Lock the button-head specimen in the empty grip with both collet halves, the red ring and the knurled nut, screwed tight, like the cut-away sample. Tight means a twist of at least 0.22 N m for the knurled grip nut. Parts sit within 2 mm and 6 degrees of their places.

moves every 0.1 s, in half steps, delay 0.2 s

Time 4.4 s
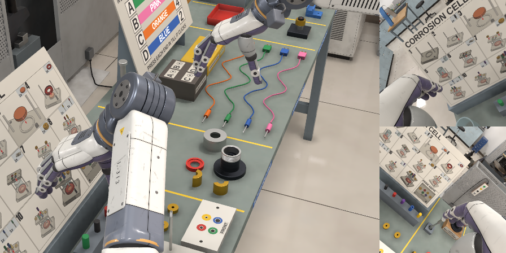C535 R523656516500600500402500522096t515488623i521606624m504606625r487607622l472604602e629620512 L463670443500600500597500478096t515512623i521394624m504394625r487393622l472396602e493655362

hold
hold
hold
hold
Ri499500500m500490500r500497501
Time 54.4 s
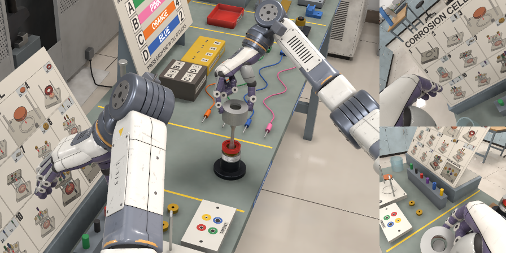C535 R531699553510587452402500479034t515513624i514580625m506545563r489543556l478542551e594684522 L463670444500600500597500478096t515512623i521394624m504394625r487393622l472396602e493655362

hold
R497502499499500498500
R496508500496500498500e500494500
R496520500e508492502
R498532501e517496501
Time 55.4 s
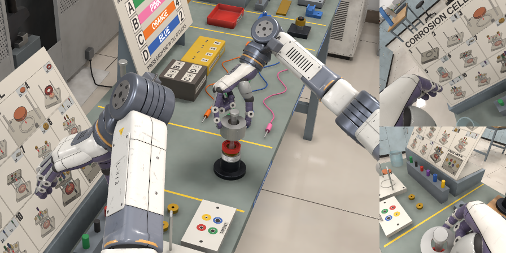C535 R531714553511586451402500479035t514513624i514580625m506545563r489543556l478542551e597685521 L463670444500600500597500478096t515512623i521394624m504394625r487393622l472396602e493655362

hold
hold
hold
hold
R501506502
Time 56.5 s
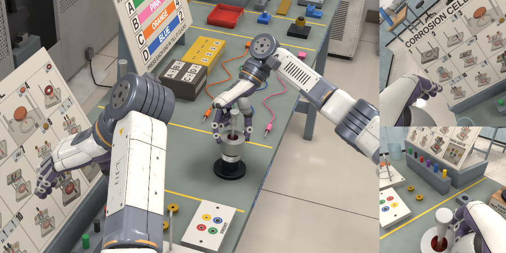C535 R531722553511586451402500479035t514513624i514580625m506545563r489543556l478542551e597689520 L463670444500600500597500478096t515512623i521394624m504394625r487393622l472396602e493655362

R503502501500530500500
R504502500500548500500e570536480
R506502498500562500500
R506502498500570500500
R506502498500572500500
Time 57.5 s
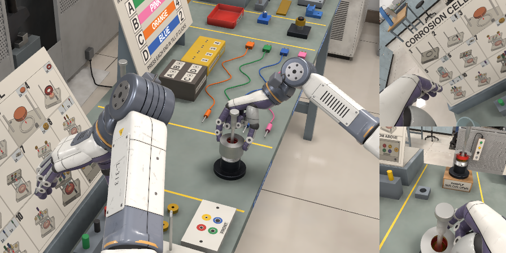C535 R532723553474587457415500552034t514513624i514580625m506545563r489543556l478542551e623704507 L463670444500600500597500478096t515512623i521394624m504394625r487393622l472396602e493655362

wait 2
Rt501514499i502487499
R501500497t500501500i500499500
R506498487t500498500i500502500
R516498480t500496500i500503500
R533498493t500491500i500507500m500499502r500499502l500499501
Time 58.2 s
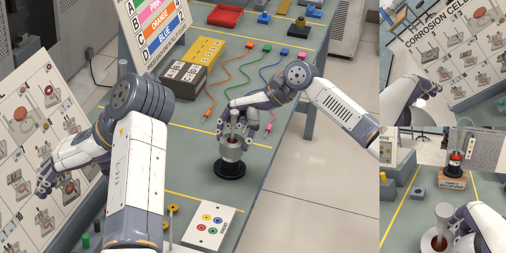C535 R532723552473587458416500554038t514512625i514585625m506545563r489543556l478542551e623705507 L463670444500600500597500478096t515512623i521394624m504394625r487393622l472396602e493655362

R551500513t501487500i501509500m500499506r500498504l500499503
R565500516t501490500i501504501r501496505l500498503
R570500503m500500506r500498506l501498506
R563500472t501499500i502494502m500500506r500499504l501499503
R549500455i502490502
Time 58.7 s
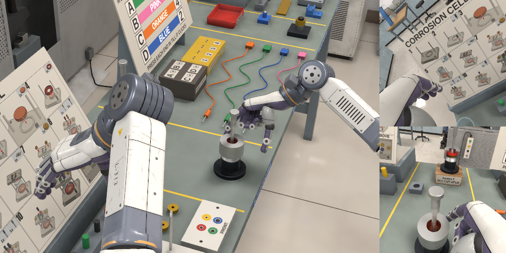C535 R544723553472587458416500555060t514499625i514604624m506544569r490540561l478540554e629706503 L463670444500600500597500478096t515512623i521394624m504394625r487393622l472396602e493655362

R526502488i503488502m500500503r500500502l500500502
R498502534i505488503r500500502
R450500555i502496501m500500501r500500502
R415502537i500501500r500500502l501500501
R414502491i499503499l501500501
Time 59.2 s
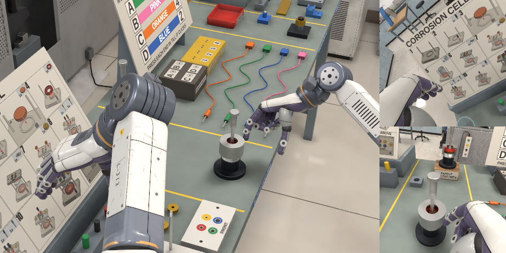C535 R544723556473586458416500554053t515499625i516591626m506544574r490540565l478540558e630706503 L463670444500600500597500478096t515512623i521394624m504394625r487393622l472396602e493655362

R441500455
R489498467
R533500503
R558502518
R569504504i500494501
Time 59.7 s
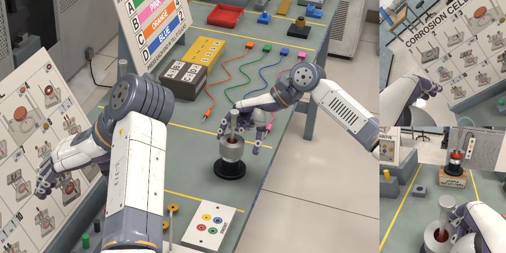C535 R539723553473587458416500554058t515499625i515600624m506544574r490540566l479539559e626706505 L463670444500600500597500478096t515512623i521394624m504394625r487393622l472396602e493655362

R565502471i500491502e546514464
R551500454i501490502
R526498486i502489503
R498500534i504491502
R451500557i501499500
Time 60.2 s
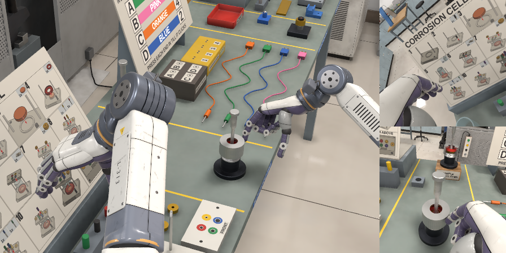C535 R551723549472587459417500555054t515499625i514592626m506544574r490540566l479539559e634709498 L464670444500600500597500478096t515512623i521394624m504394625r487393622l472396602e493655362

R416504539i500503499
R415502489i500505499
R441500452
R489498467i500502500
R531500504
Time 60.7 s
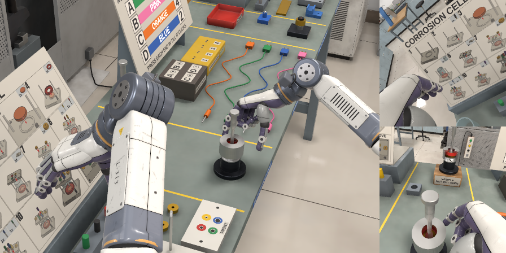C535 R535723551473587458416500554055t515499625i515595625m506544574r490540566l479540559e625705506 L463670444500600500597500478096t515512623i521394624m504394625r487393622l472396602e493655362

R558502518
R569502504i499494501
R565500471i499491502
R550500452i500489502
R528500487i502489502
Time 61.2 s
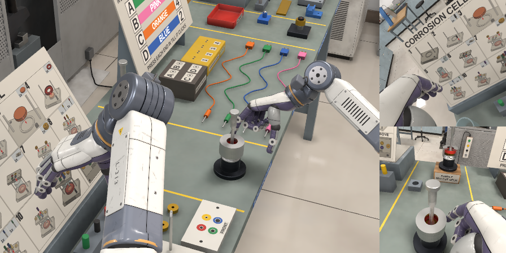C535 R548723551472587459417499555057t515499625i511600624m506544574r490540566l479540559e631707501 L463670444500600500597500478096t515512623i521394624m504394625r487393622l472396602e493655362

R499502536i504491502
R451500557i502500500
R415502537i501504500e449468551
R415500489i500505499
R441500452
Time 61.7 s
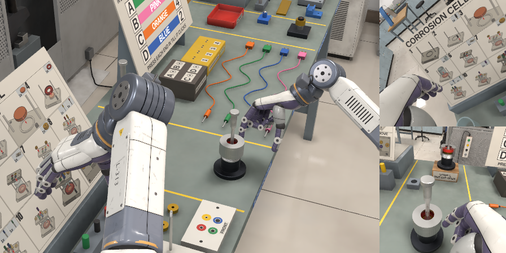C535 R542723557473586458416500554053t515499625i515591626m506544574r490540566l479540559e627704505 L463670444500600500597500478096t515512623i521394624m504394625r487393622l472396602e493655362

R488500465
R530500502
R558502518
R570502506i500494502
R565500471i500491502
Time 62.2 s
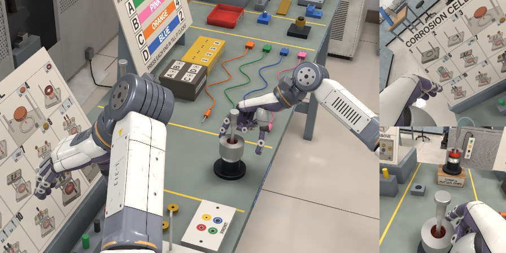C535 R542723554473587458416500555058t515499625i515601624m506544574r490540566l479540559e628705504 L463670444500600500597500478096t515512623i521394624m504394625r487393622l472396602e493655362

R553500453i501489502
R528500487i502488502
R498502534i504491502
R450500555i501500500
R416502539i500504500
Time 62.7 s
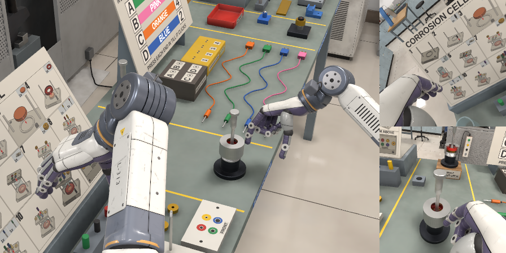C535 R550723552472587458416500555052t515499625i515590626m506544574r490540566l479540559e633707500 L463670443500600500597500478096t515512623i521394624m504394625r487393622l472396602e493655362

R415500489i500505499
R441500452e493504500
R490500466e512506490
R531500504
R558502518
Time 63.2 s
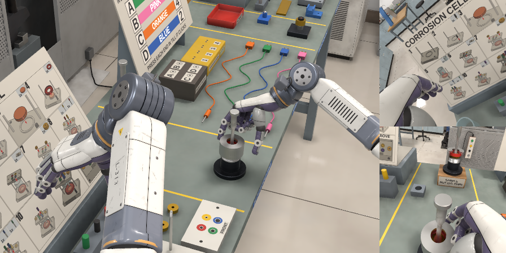C535 R536723551473587458416500554057t515499625i516599624m506544574r490540566l479540559e626705505 L463670443500600500597500478096t515512623i521394624m504394625r487393622l472396602e493655362

R570502506i499494502
R565500471i500491502
R551500454i501489502
R528500487i503488502
R498500534i504490502
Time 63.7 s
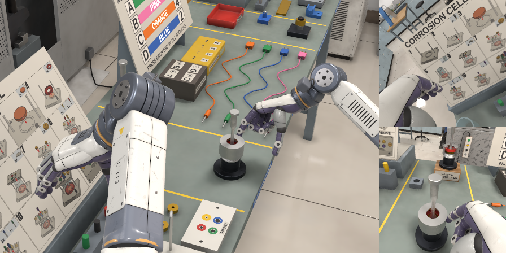C535 R550724549472587459417500555054t515499625i513594625m506544574r490540566l479540559e634708499 L464670444500600500597500477096t515512623i521394624m504394625r487393622l472396602e493655362

R451500557i501500500
R416502539i500504500
R415502489
R441500452i500503500
R490500466
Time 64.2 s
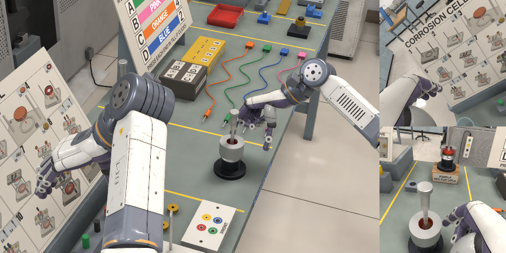C535 R538724556473586458416500554054t515499625i515593626m506544574r490540566l479540559e625704507 L463670444500600500597500478096t515512623i521394624m504394625r487393622l472396602e493655362

R531500504
R558500518i500497500
R569502504e537506477
R565500471i500491501e548514463
R553498453i501490502
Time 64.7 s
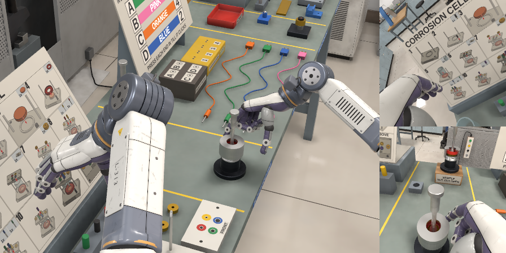C535 R545724553472587458416500555058t515499625i514600624m506544574r490540566l479540559e630706503 L463670444500600500597500478096t515512623i521394624m504394625r487393622l472396602e493655362

R529500486i502489502
R499500536i504492502
R451500557i501500500
R416502543i500504500
R435500520
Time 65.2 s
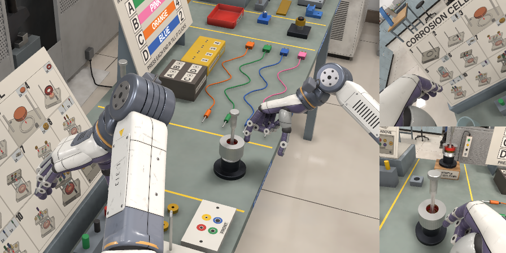C535 R547724555473587458416500554052t515499625i516589626m506544574r490540566l479540559e631705503 L463670444500600500597500478096t515512623i521394624m504394625r487393622l472396602e493655362

R473498505
hold
hold
hold
hold
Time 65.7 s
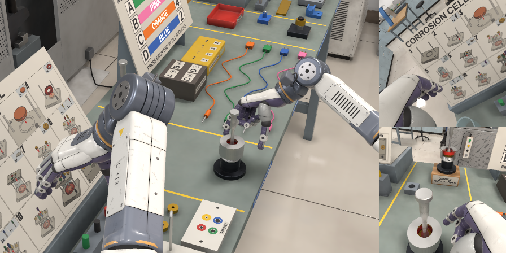C535 R539724558473587458416500554054t515499625i515594626m506544574r490540566l479540559e625703507 L463670444500600500597500478096t515512623i521394624m504394625r487393622l472396602e493655362

R478500469
R465500444
R490500466
R531500504
R558500518498500501500i500498500
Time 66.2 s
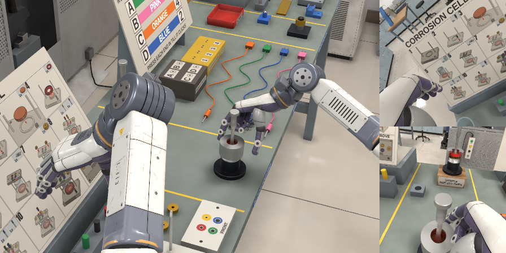C535 R536724551473587458416500554056t515499625i515597625m506544574r490540566l479540559e626705505 L463670444500600500597500478096t515512623i521394624m504394625r487393622l472396602e493655362

R569502504
R566500473i500492501
R551500454i502489502
R528500487i503489502
R498502534i505489502e487480525
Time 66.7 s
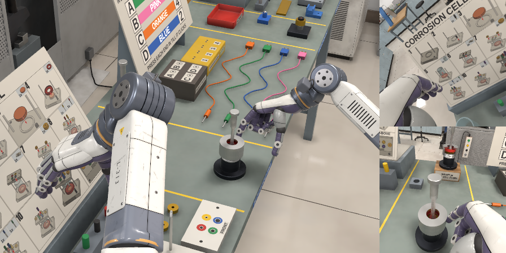C535 R549724550472586459417499556057t515499625i511599624m506544574r490540566l479540559e634708499 L464670444500600500597500477096t515512623i521394624m504394625r487393622l472396602e493655362

R450500555i502499501e459466552
R416502539i500503500
R415500489i499504500
R442498454
R489498467
